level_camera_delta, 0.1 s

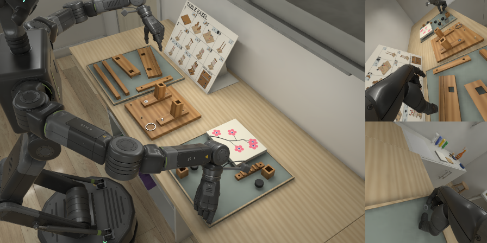R 92 1013 587, 0 100 0, -24 0 -97, 13, tips 17 27 106, 18 67 107, 6 44 75, -10 41 66, -22 39 59. L -141 874 1419, 0 100 0, -72 0 69, 56, tips 15 2 124, 15 -95 125, 6 -44 74, -10 -40 66, -22 -39 60. Base. Camera 1887, 0 70 71, 100 0 0

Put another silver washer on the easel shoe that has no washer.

R500501500500500500494t500505500i500496500m500500500r500500500l500500500 L500500500500500500499t501500500i500499500m500500501r500500500l501500500 B500500500
